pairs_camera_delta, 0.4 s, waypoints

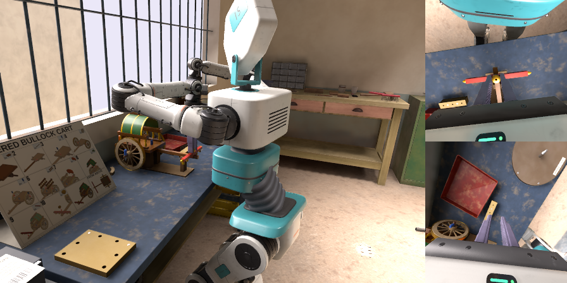R -93 -121 1499, -4 95 30, 100 7 -7, 26. L -84 30 1263, -2 96 29, -34 26 -90, 24. Base. Camera 1334, 4 -95 -31

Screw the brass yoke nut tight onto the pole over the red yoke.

R: position x=+0 y=+0 z=+0 | L: position x=+0 y=+0 z=+1 rotation rx=+0.1 ry=+9.0 rz=+2.9 grip=-9
